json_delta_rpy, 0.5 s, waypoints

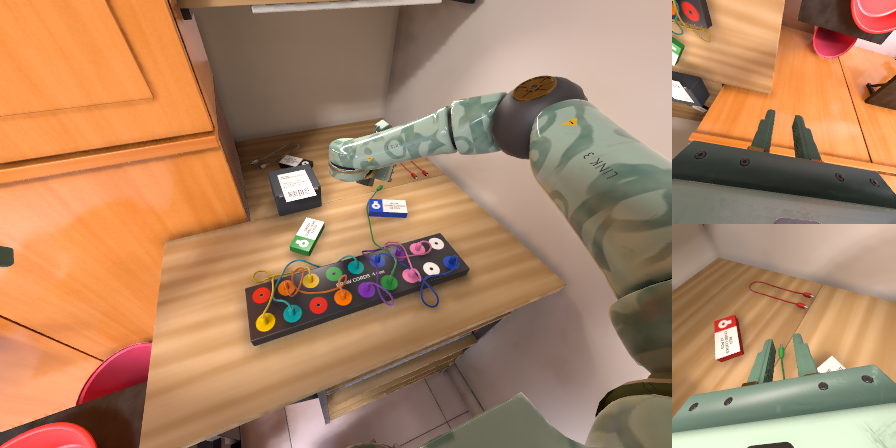R 672 -341 88, 45 -68 -58, -79 -60 9, 26. L 452 273 266, 50 0 -87, 0 100 0, 26. Base. Head -20 47. Camera 178 -27 486, 64 -24 -73, -34 -94 0

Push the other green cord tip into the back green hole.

{"right": {"position": {"x": 17.4, "y": -6.8, "z": -43.7}, "rotation": {"roll": 0.5, "pitch": -6.5, "yaw": -4.6}}, "left": {"position": {"x": -0.1, "y": 0.3, "z": 0.7}, "rotation": {"roll": -0.1, "pitch": -0.2, "yaw": 0.1}}}
